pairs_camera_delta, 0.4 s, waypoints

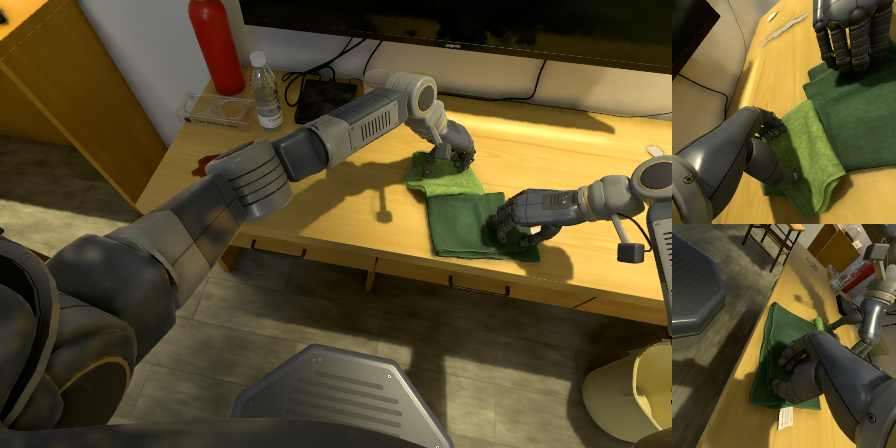R 347 29 659, 0 50 87, -94 -29 16, 23, tips 15 28 124, 21 66 125, 4 66 125, -12 66 122, -28 68 109. L 236 -119 742, 1 51 86, -97 21 -11, 62, tips 15 -8 125, 21 -86 126, 4 -85 125, -12 -85 122, -28 -86 109. Camera 1103, 0 -50 -86

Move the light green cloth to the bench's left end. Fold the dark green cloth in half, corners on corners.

R: position x=+1 y=+3 z=+4 rotation rx=-0.3 ry=+0.2 rz=-0.1 grip=-23 thumb thumb_x=+3 thumb_y=+32 thumb_z=-12 index index_x=+0 index_y=-16 index_z=-4 middle middle_x=+0 middle_y=-8 middle_z=-2 ring ring_x=+0 ring_y=-5 ring_z=+0 little little_x=+0 little_y=-5 little_z=+0 | L: position x=+0 y=+2 z=+3 rotation rx=-0.1 ry=-0.1 rz=+0.1 grip=-22 thumb thumb_x=+1 thumb_y=-8 thumb_z=+0 index index_x=+0 index_y=+4 index_z=+0 middle middle_x=+0 middle_y=+4 middle_z=+0 ring ring_x=+0 ring_y=+6 ring_z=+0 little little_x=+0 little_y=+6 little_z=+0
